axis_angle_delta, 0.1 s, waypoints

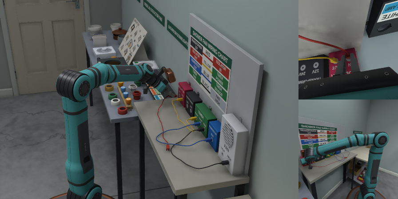R 581 411 50, 74 7 -67, -10 100 0, 14. Camera 137 -1502 1019, 14 88 -46, 99 -16 0

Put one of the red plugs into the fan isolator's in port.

position: 0.3 0.0 0.0; rotation: 0.05 -0.34 0.94 0.7; gripper: 0.0
